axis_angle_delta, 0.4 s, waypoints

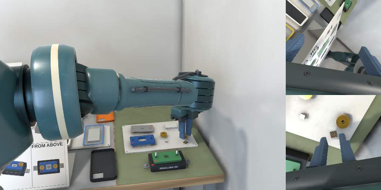R 419 -594 891, 0 0 -100, 50 -86 0, 24. L 426 35 1212, -10 -73 -68, -87 -26 41, 110. Base. Camera -497 -271 1435, 91 -17 -37, -20 -98 -4

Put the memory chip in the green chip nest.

right position: 0.0 0.0 -3.0; rotation: -0.04 -0.07 1.00 0.8
left position: 0.0 0.0 0.0
